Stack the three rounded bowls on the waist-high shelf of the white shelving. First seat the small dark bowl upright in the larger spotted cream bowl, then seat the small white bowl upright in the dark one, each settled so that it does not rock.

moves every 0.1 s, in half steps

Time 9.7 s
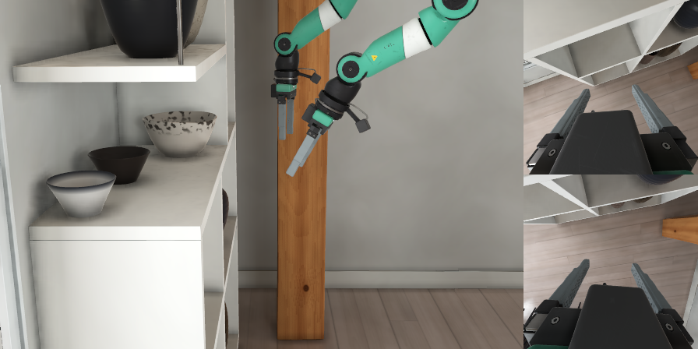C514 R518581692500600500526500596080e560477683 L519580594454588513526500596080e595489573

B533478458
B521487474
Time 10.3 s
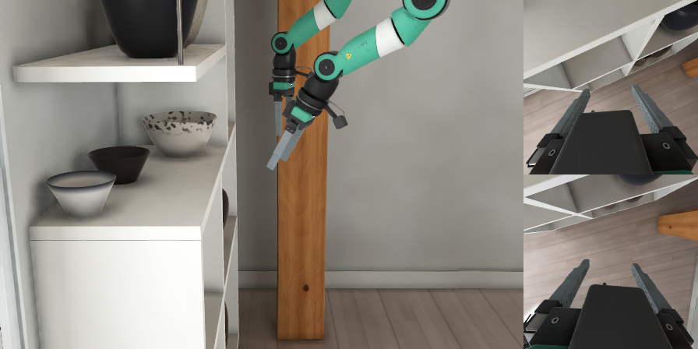C514 R516581707500600500534500594080e558477694 L510580608455588516534500594080e583489581

hold
hold
R500504500e500504500 L500504500
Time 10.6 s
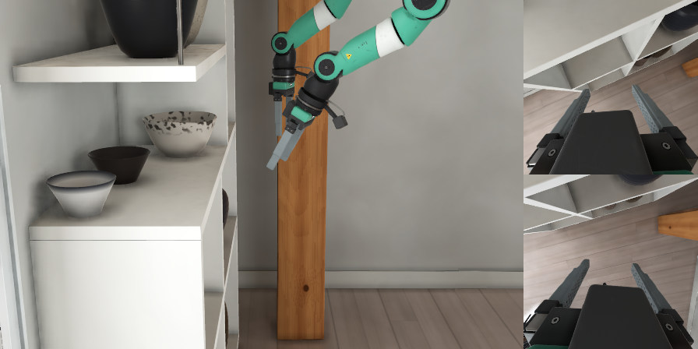C514 R516581707500600500534500594080e558477694 L510580608455588516534500594080e583489581

R500512500e500512500 L500512500e500512500
R500524500e500524500 L500524500e500524500
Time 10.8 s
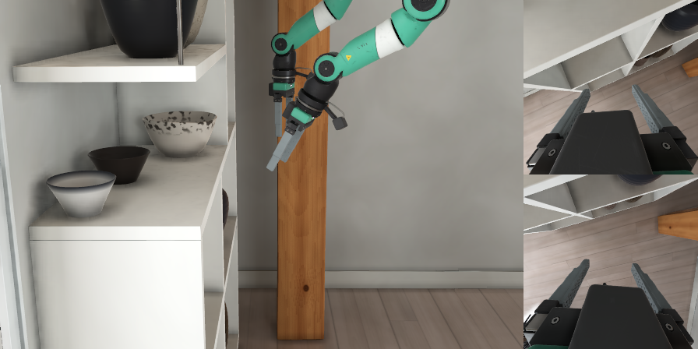C514 R516582707500600500534500594080e558477694 L510581608455588516534500594080e583490581

R500536500e500536500 L500536500e500536500
R500548500e492540503 L500546500e500546500
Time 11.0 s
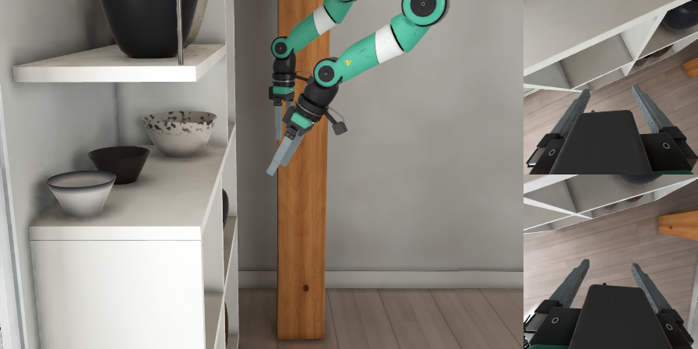C514 R516585707500600500534500594080e558480694 L510584608455588516534500594080e583493581

R500558500e471528509 L500558500e496552501
R498566500e471530509 L500566500e492556503
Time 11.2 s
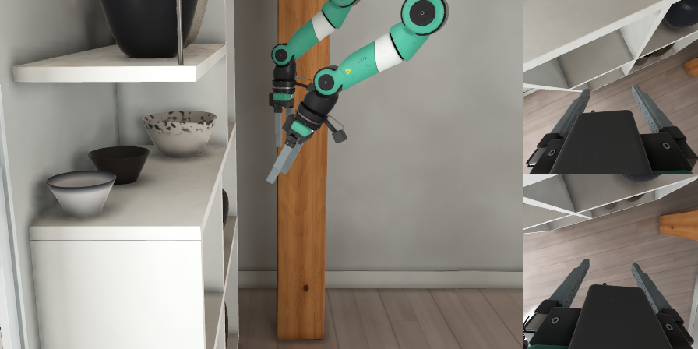C514 R517590707500600500534500594080e556483695 L510589608455588516534500594080e583497581

R498566500e481540507 L500566500e494558503
R498564500e494554501 L500564500e496558501
